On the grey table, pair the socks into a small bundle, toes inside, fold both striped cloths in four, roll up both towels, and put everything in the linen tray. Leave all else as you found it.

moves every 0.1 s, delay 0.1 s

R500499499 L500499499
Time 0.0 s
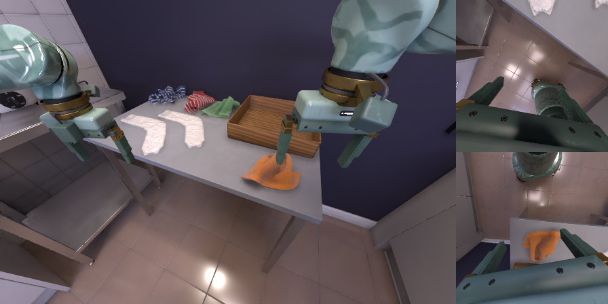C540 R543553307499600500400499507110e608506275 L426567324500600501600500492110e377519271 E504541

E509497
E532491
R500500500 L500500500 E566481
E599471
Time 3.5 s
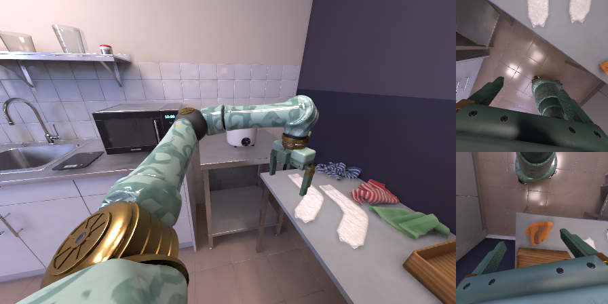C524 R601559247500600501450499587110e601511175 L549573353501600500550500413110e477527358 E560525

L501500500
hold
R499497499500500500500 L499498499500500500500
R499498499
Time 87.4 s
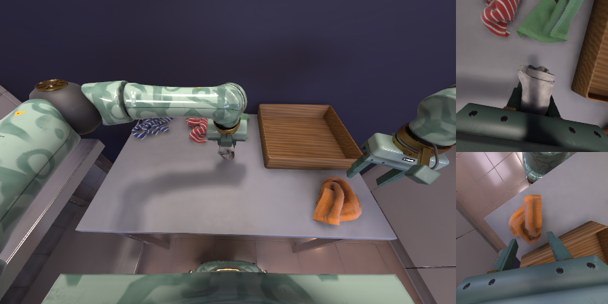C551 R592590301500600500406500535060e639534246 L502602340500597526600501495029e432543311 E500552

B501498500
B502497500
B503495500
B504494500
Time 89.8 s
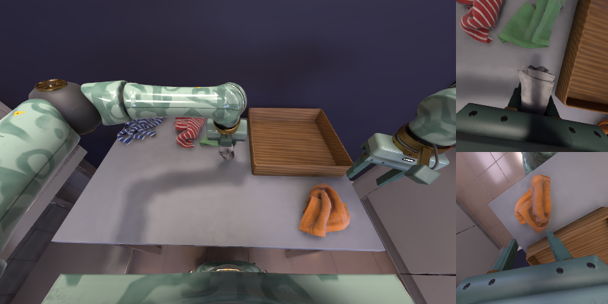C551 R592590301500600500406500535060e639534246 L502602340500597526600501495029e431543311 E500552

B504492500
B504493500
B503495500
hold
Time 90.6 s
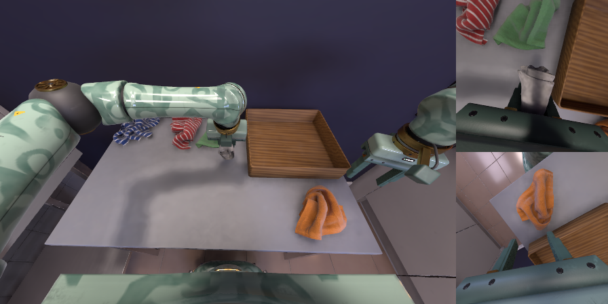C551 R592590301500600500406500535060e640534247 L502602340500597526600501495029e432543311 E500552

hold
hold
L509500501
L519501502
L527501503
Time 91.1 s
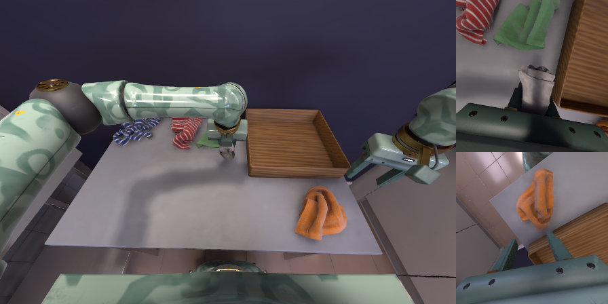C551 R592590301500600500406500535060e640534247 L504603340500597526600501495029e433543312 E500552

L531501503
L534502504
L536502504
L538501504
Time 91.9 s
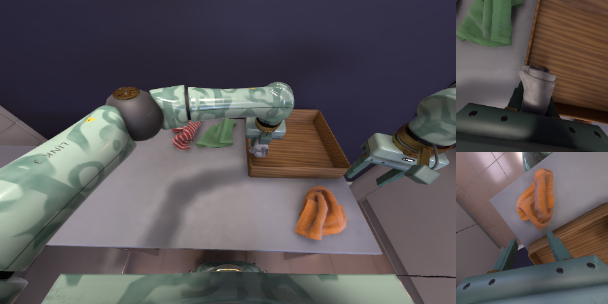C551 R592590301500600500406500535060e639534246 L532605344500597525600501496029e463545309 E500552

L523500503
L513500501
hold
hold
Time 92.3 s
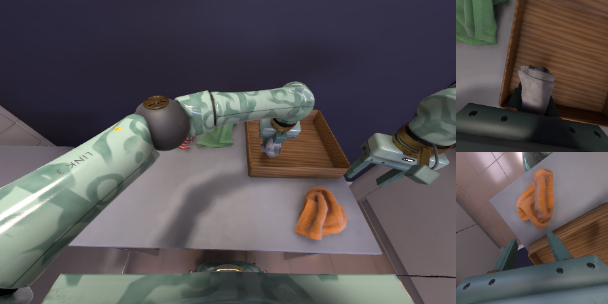C551 R592590301500600500406500535060e639534247 L542605345500597525600501495029e474547305 E500552

hold
hold
hold
hold
hold
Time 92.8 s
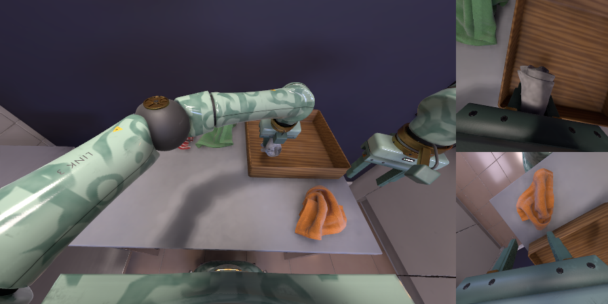C551 R592590301500600500406500535060e640534246 L542605345500597526600501495029e474547305 E500552

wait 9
L500505499
L500512499
L499517499
L499519499
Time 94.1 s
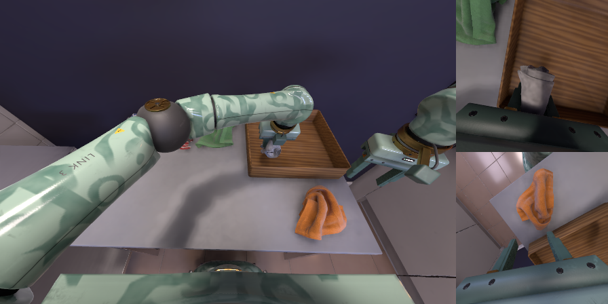C551 R592590301500600500406500535060e640534246 L542608345500597526600501495029e474548304 E500552

L499521498
L499522498
L498524498
L498524498
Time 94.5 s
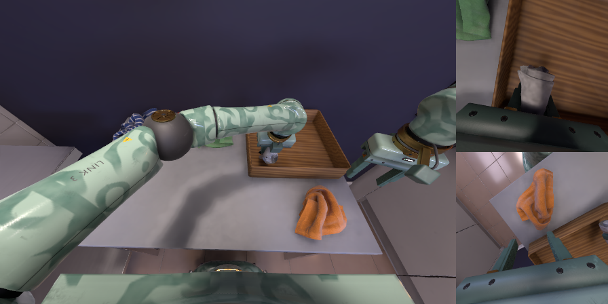C551 R592590301500600500406500535060e639534246 L541617344500597526600501495029e475553303 E500552

L499522498
L499520498
L499517498
L499514498
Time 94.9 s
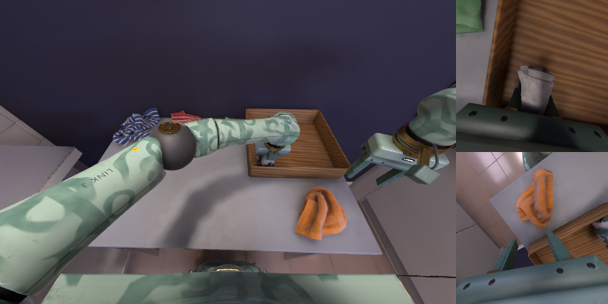C551 R592590301500600500406500535060e639534246 L541627344500597526600501496029e475559301 E500552

hold
L500502499
hold
hold
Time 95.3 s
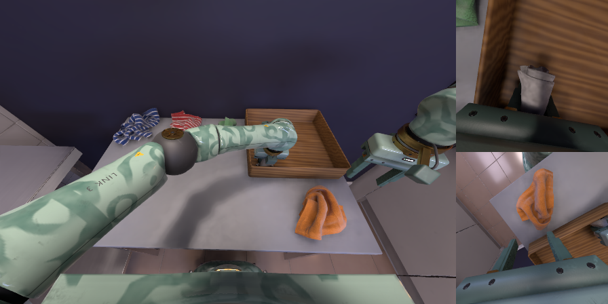C551 R592590301500600500406500535060e639534246 L540630343500597526600501496029e476561301 E500552

hold
L499500500500500500510
hold
L500499500
hold
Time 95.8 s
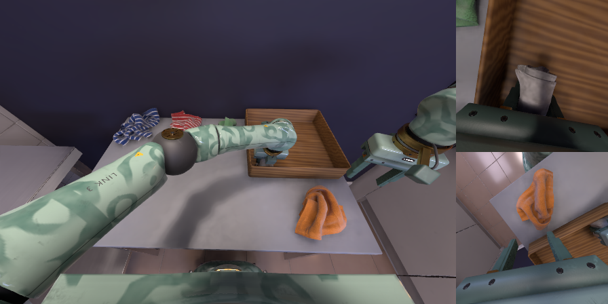C551 R592590301500600500406500535060e639534246 L540631343500597526600501495039e476561301 E500552

L501499500500500500509
hold
L500500499500500500510
L500500499
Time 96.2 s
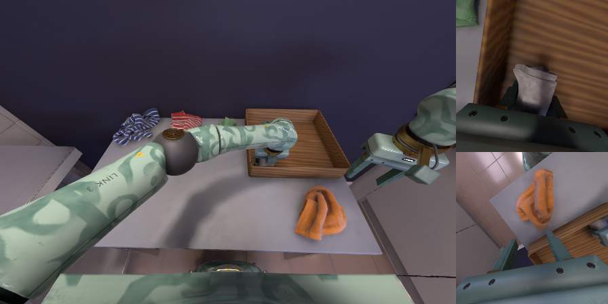C551 R592590301500600500406500535060e639534246 L541630343500597526600501495048e476561300 E500552

L500500500501500500509
L501499500
L501499500500500500509
hold
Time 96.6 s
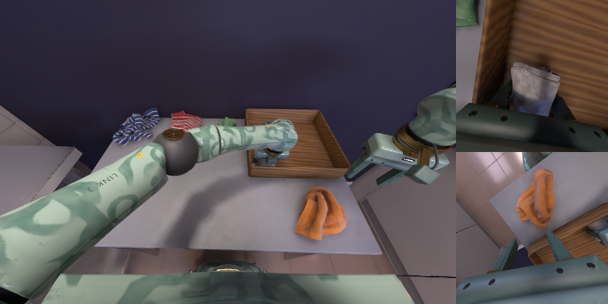C551 R592590301500600500406500535060e639534246 L541630343500596526600501495067e476561300 E500552

hold
hold
hold
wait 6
L500492499
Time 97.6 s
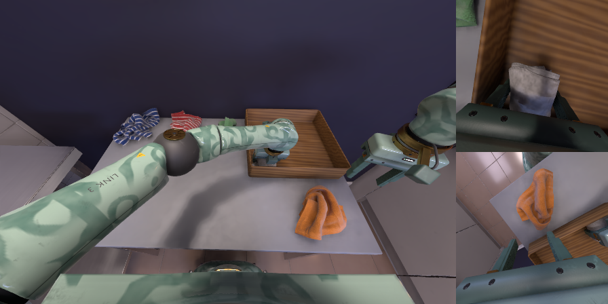C551 R592590301500600500406500535060e639534246 L541630343500597526600501495076e477561300 E500552

L500484498
L500478498
L500475498
L500472498e495482507
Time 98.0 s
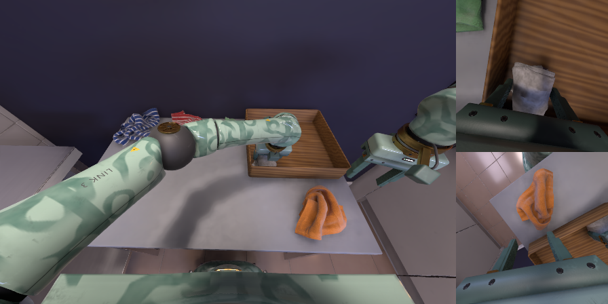C551 R592590301500600500406500535060e640534246 L541624343500597526600501495076e475558302 E500552

L500471497
L499472497
L500473497
L500476498
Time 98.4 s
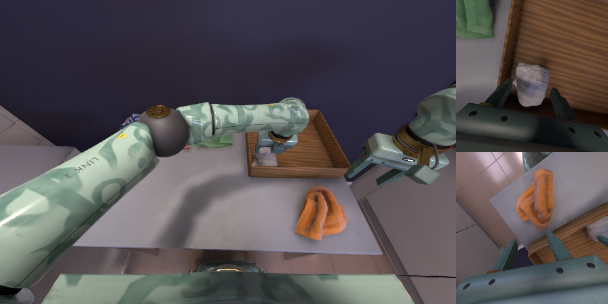C551 R592590301500600500406500535060e640534246 L541612342501596526600501495076e473551305 E500552

L500481499
L500489499
hold
hold
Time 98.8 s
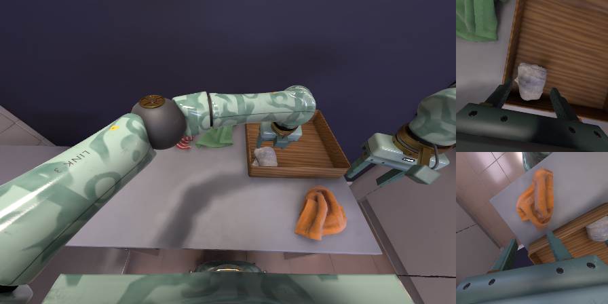C551 R592590301500600500406500535060e640534246 L541605341500597526600501495076e472547306 E500552

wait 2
R496499500 L488500502500500500496
R491498500 L477499505499500500493
R487498500 L468499508499499500500
R486497499 L464499508499499500496
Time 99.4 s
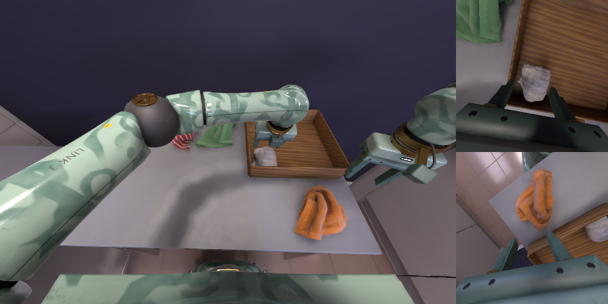C551 R590590301500600500407500535060e639533248 L536605343500597526600501495069e467547307 E500552

R486497499 L460499509
R485497500 L457498510499500500497
R483497500 L453498511
R482497500 L451498511499499500496
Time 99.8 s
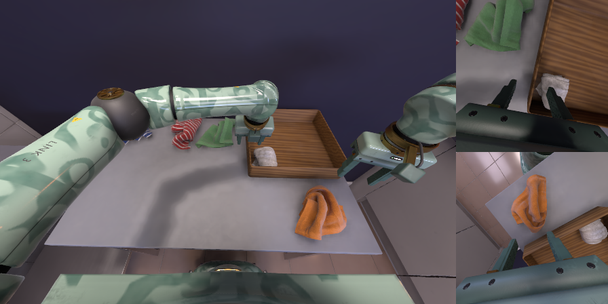C551 R584589301500600500406500535060e638530253 L520605347500597525600501496062e451546311 E500552

R481497500 L450498511499499500500
R481497500 L449498512499499500496
R481497500 L448499512
R481497500 L448499512499500500497
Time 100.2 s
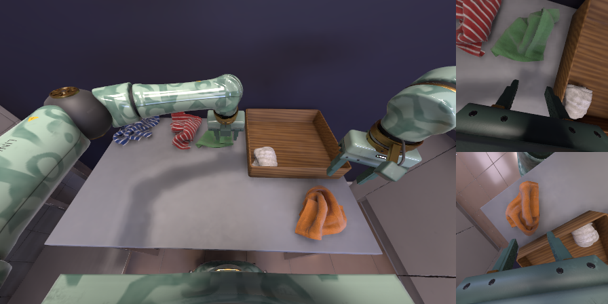C551 R576588302500600500406500535060e635527260 L499604352501597524600500497054e432546311 E500552

R482497500 L450499512498500500500
R482496500500500500500 L451498511498499501496
R483497500 L453498511
R484497499e490490514 L455498510500499500497
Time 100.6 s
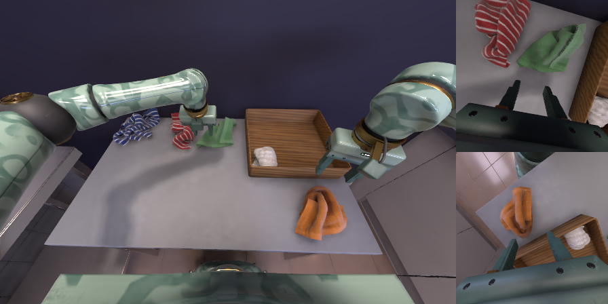C551 R569586302500600500406500535060e632524267 L478603357501598522600500498047e416546307 E500552

R485497500e491493513 L459499509
R486497500e492496512 L462499508499500500496
R489498500e493497510 L467499508
R491499500 L474498507499499500500
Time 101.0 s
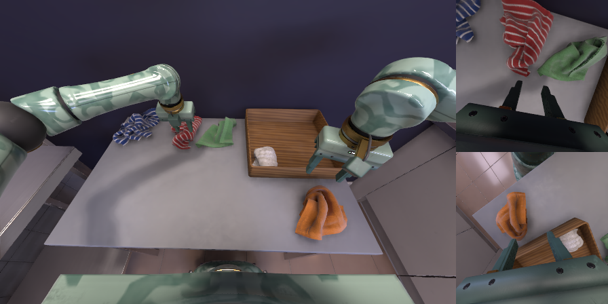C551 R562585302500600500406500535060e628521273 L460603362501598521600500498040e405547302 E500552

R494499499 L485499503
hold
hold
L500500499
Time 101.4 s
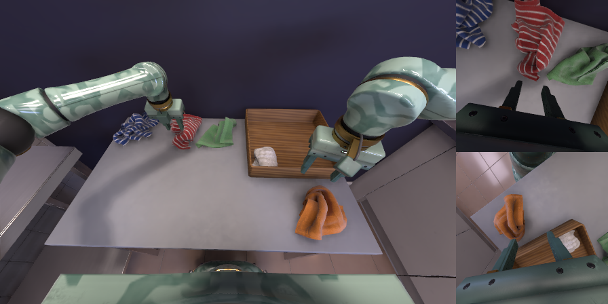C551 R559585302500600500406500535060e626521275 L453603364501598521600499499040e402547300 E500552

R500500500 L500500500500502501500
L500502500500508502500
L501505500499515502500
L501507500499519503500
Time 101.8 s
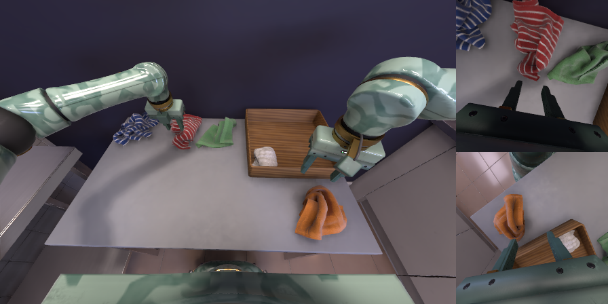C551 R559585302500600500406500535060e626521275 L453603364500598521600501494040e402547301 E500552

L502508500499520503500
L502508500499519503500
L502509500499519503500
L501509500499519503500
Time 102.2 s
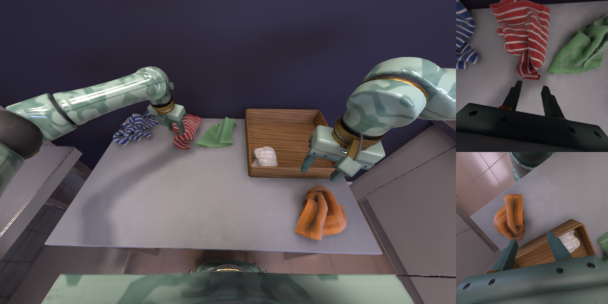C551 R559585302500600500406500535060e626521275 L453607364502598519594505466040e403550301 E500552

L501510499499519503500
L502510499499520503500
L502510500499520503500
L502510500499519503500
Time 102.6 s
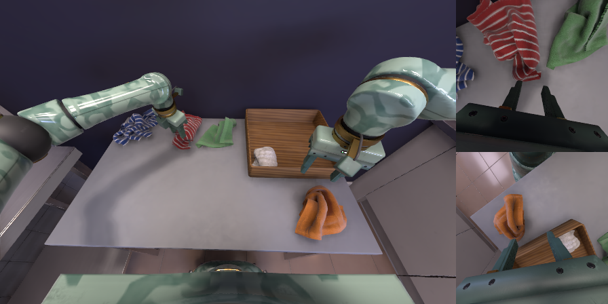C551 R559585302500600500406500535060e626521275 L454611364502599517580508441040e404553301 E500552

L502511500499519504500
L501511501499519504500
L501512500499519503497
L501512500499519503497
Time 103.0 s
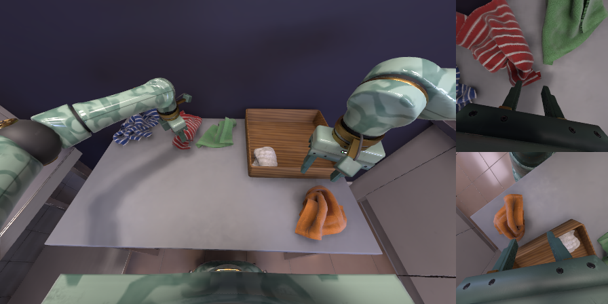C551 R559585302500600500406500535060e626521275 L455616364501599515560511421040e407556302 E500552

L501511500499519503500
L501511500499519503500
L501511500499519503500
L501512500499515502500
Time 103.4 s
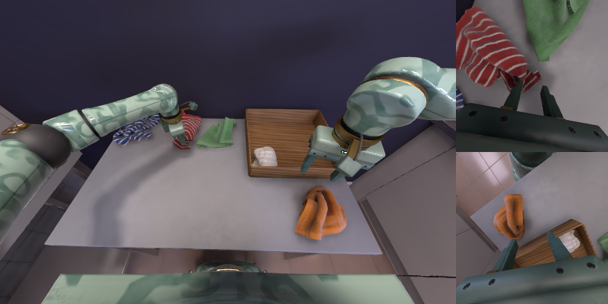C551 R559585302500600500406500535060e626521275 L455621365501599513535512407037e409559302 E500552

L501513500499510501500
L500514500499508501500
L500514501499507501500
L500515500499507501500
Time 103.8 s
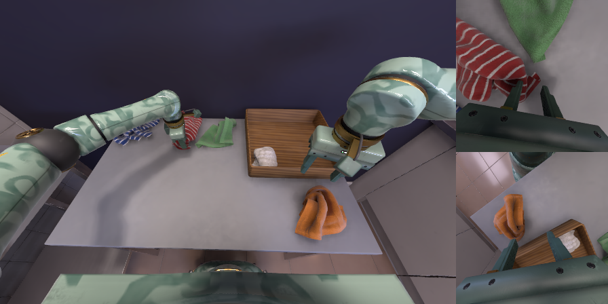C551 R559585302500600500406500535060e626521275 L456627365500599511517511402037e412562302 E500552

L500514500499507501500
L500511500499508501500
L500509500499507500500
L500506500500504500500
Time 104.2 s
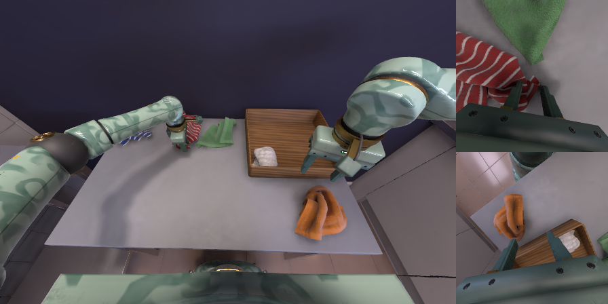C551 R559585302500600500406500535060e626521275 L456633365500600509506509401037e414565302 E500552

hold
hold
L500502500500500500500
L500502500500500500495
